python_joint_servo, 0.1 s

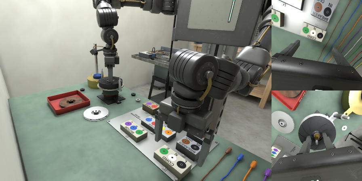R joints 95 48 -118 114 -66 -6 16, 450 -338 976, 0 0 -100, -67 -74 0, 40. L joints 43 -9 0 67 -20 -111 24, 640 153 959, 0 0 -100, 0 100 0, 110. Torso joints 862. Base. Camera 956 277 1253, -69 -60 -40, -67 74 3
right.servo_j([1.665, 0.837, -2.068, 1.984, -1.151, -0.109, 0.272])
right.gripper.move(0.040)
left.servo_j([0.742, -0.157, 0.005, 1.162, -0.344, -1.929, 0.426])
left.gripper.move(0.110)
torso.move(0.862)
base.move(0.000, 0.000, 0.000)

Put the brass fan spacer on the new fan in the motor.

right.servo_j([1.678, 0.843, -2.064, 1.995, -1.162, -0.102, 0.278])
left.servo_j([0.742, -0.157, 0.006, 1.162, -0.344, -1.930, 0.426])
